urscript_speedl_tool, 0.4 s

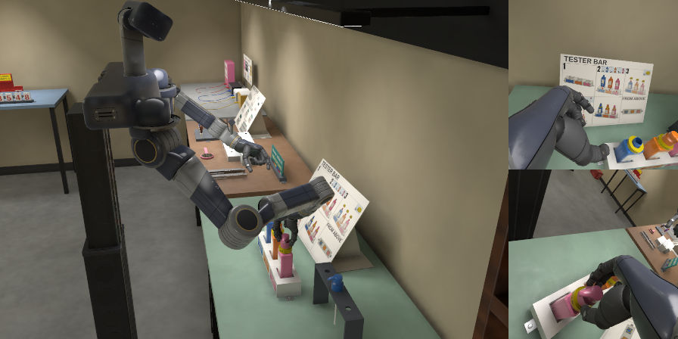R 96 771 1285, -1 100 0, -68 -1 73, 31, tips 15 24 124, 23 69 125, 6 70 126, -10 41 66, -22 39 59. L 15 669 1651, 26 67 -70, -94 0 -35, 37, tips 15 -11 124, 15 -83 125, 6 -43 74, -10 -41 66, -22 -39 59. Base. Camera 1797, 0 38 93, 100 1 0

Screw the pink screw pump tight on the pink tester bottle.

speedl(in_tool([0.001, 0.000, 0.015, 0.00, 0.00, 0.46]), a=5) # right
rq_move(228) # right
set_thumb([0.007, 0.050, -0.019]) # right
set_index([-0.003, -0.026, -0.009]) # right
set_middle([-0.001, -0.026, -0.012]) # right
set_ring([0.000, 0.000, -0.007]) # right
set_little([0.002, 0.000, -0.004]) # right
speedl(in_tool([-0.001, 0.000, -0.001, 0.00, 0.00, 0.00]), a=5) # left
rq_move(155) # left
set_thumb([0.000, 0.000, 0.000]) # left
set_index([0.000, 0.000, 0.000]) # left
set_middle([0.000, 0.000, 0.000]) # left
set_ring([0.000, 0.000, 0.000]) # left
set_little([0.000, 0.000, 0.000]) # left
set_base([0.000, 0.000, 0.000])
